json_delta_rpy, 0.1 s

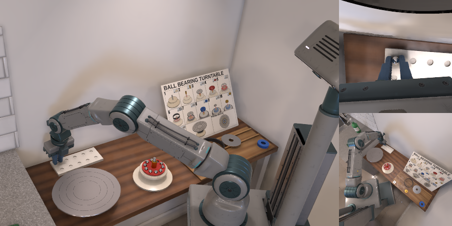R 701 -299 28, 16 -15 -98, -69 -73 0, 15. Base. Camera 326 865 1060, -4 -84 -54, -99 -2 10

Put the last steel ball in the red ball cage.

{"arm": {"position": {"x": -4.8, "y": -0.2, "z": 14.9}, "rotation": {"roll": 0.1, "pitch": 0.3, "yaw": 0.2}, "grip": 0.12}}
